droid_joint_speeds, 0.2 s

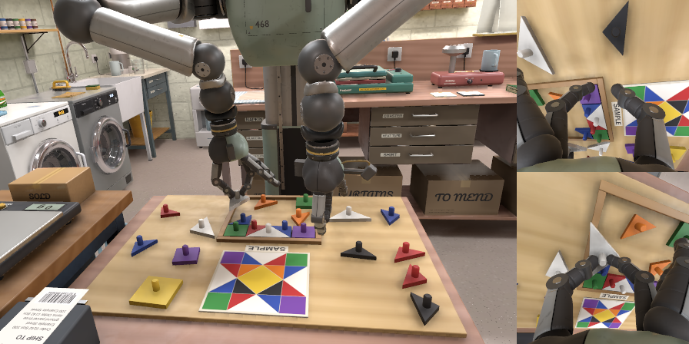R joints 84 32 -114 125 -65 -17 65, 341 -104 875, -5 9 -99, -39 91 10, 9, tips 0 -15 145, 23 95 135, 0 12 147, -23 95 135. L joints 96 18 -126 98 -57 6 -23, 467 107 870, -10 1 -99, 98 -19 -11, 23, tips 0 21 145, 23 -102 129, 0 -19 147, -23 -103 129. Torso joints 811. Base. Camera 1147 122 1243, -91 -19 -36, -18 98 -6

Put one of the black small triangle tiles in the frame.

[-0.04, -0.10, 0.05, -0.09, -0.01, -0.05, 0.63, 1.00, 0.000, 0.000, 0.000, 0.000, 0.000, 0.000, 0.000, 0.000, 0.000, 0.000, 0.000, 0.000, 0.00, 0.45, -0.08, -0.05, 0.02, -0.05, -0.35, 0.82, 0.000, 0.000, 0.000, 0.000, 0.000, 0.000, 0.000, 0.000, 0.000, 0.000, 0.000, 0.000, -0.005, 0.000, 0.000, 0.00]
